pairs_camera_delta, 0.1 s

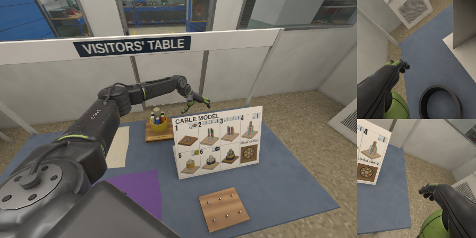R 481 158 272, 0 71 70, 34 -66 67, 96, tips 15 -21 118, 21 115 119, 4 115 121, -12 116 117, -28 110 98. L 102 -45 764, -1 71 71, -95 22 -23, 96, tips 15 36 106, 21 -130 107, 4 -130 109, -13 -131 105, -31 -125 84. Base. Head 30 45. Camera 1445, 0 -71 -71

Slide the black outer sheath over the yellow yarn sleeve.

R: position x=+0 y=+0 z=+0 thumb thumb_x=+0 thumb_y=+1 thumb_z=+0 index index_x=+0 index_y=+0 index_z=+0 middle middle_x=+0 middle_y=-1 middle_z=+0 little little_x=-1 little_y=+2 little_z=-2 | L: position x=+0 y=+8 z=+8 thumb thumb_x=+0 thumb_y=-1 thumb_z=+1 index index_x=+0 index_y=+1 index_z=+1 middle middle_x=+0 middle_y=+1 middle_z=+0 ring ring_x=+0 ring_y=+1 ring_z=+0 little little_x=+0 little_y=+0 little_z=+1
